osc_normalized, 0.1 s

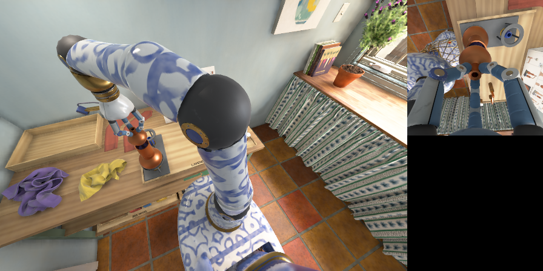R 402 224 334, 1 -1 -100, 75 -66 2, 17, tips 0 -16 147, 13 8 146, -15 9 147. Base. Camera 8 120 714, 55 -25 -80, -42 -91 0

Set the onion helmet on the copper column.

[0.002, 0.000, -0.002, 0.000, 0.000, 0.000, 0.97, 0.000, 0.000, 0.000, 0.000, 0.000, 0.000, 0.000, 0.000, 0.000, 0.000, 0.000, 0.000]
